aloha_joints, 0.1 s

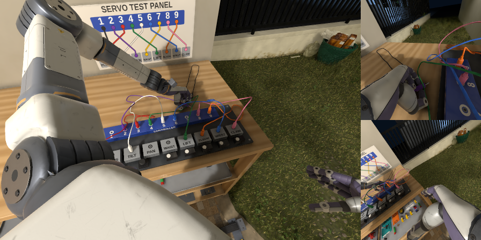R joints 14 67 -25 128 -91 40 -129, 426 -143 106, -21 82 -53, 98 15 -15, 96, tips 15 -12 123, 21 106 124, 4 106 125, -13 107 122, -28 104 102. L joints -54 119 9 99 40 9 97, 531 364 -3, 1 -47 -88, -100 -1 0, 6, tips 18 -32 105, 18 -62 106, 6 -44 72, -10 -40 64, -21 -39 58. Torso joints 617. Base. Head 40 50. Camera 109 50 524, 49 41 -77, 64 -77 0
[-0.939, 2.085, 0.150, 1.736, 0.701, 0.162, 1.700, 0.07, 0.018, -0.032, 0.105, 0.018, -0.062, 0.106, 0.006, -0.044, 0.072, -0.010, -0.040, 0.064, -0.021, -0.039, 0.058, 0.242, 1.170, -0.428, 2.227, -1.591, 0.706, -2.259, 1.00, 0.015, -0.012, 0.123, 0.021, 0.106, 0.124, 0.004, 0.106, 0.125, -0.013, 0.107, 0.122, -0.028, 0.104, 0.102, 0.617, 0.000, 0.000, 0.000, 0.696, 0.874]

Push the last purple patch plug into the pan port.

[-0.963, 2.073, 0.175, 1.732, 0.705, 0.149, 1.691, 0.11, 0.017, -0.029, 0.106, 0.017, -0.065, 0.107, 0.006, -0.044, 0.074, -0.010, -0.040, 0.066, -0.021, -0.039, 0.060, 0.245, 1.167, -0.430, 2.225, -1.593, 0.708, -2.257, 1.00, 0.015, -0.012, 0.123, 0.021, 0.106, 0.124, 0.004, 0.106, 0.125, -0.013, 0.107, 0.122, -0.028, 0.104, 0.102, 0.617, 0.000, 0.000, 0.000, 0.694, 0.873]
